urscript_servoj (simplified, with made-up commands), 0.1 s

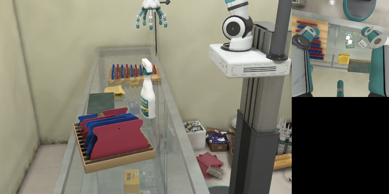R joints 39 12 100 0 69 -85, 445 -310 385, -2 2 -100, 69 72 0, 145, tips 0 -81 147, 77 -25 147, 47 65 147, -47 65 147, -77 -25 147. Torso joints 966. Base. Camera 588 1426 696, -5 -92 -40, -100 7 -2
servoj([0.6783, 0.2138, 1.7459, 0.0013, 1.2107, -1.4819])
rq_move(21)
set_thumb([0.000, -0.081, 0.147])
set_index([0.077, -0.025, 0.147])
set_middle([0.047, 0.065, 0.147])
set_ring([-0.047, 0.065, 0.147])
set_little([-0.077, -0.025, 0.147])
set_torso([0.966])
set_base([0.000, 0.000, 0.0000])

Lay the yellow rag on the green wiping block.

servoj([0.6109, 0.3317, 1.7132, 0.0062, 1.1354, -1.6147])
rq_move(47)
set_thumb([0.000, -0.074, 0.147])
set_index([0.067, -0.022, 0.147])
set_middle([0.041, 0.057, 0.147])
set_ring([-0.041, 0.057, 0.147])
set_little([-0.067, -0.022, 0.147])
